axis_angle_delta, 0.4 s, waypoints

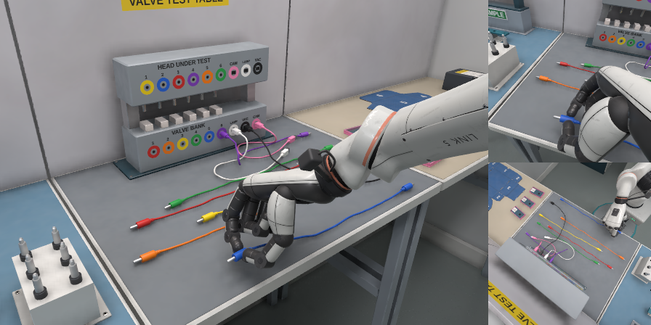R 469 67 885, -6 47 -88, 99 10 -1, 0, tips 25 50 154, 26 79 156, 9 63 91, -14 59 81, -31 59 74. Base. Camera 37 313 1312, 77 -45 -45, -49 -87 1

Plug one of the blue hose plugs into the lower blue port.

position: 7.2 -2.9 3.1; rotation: -0.50 0.16 -0.85 16.3; thumb: 0.1 0.8 -0.3; index: 0.1 -0.8 -0.4; middle: 0.0 0.1 -0.1; ring: 0.0 0.3 -0.2; little: 0.0 0.1 -0.2
base: 0.0 0.0 0.0
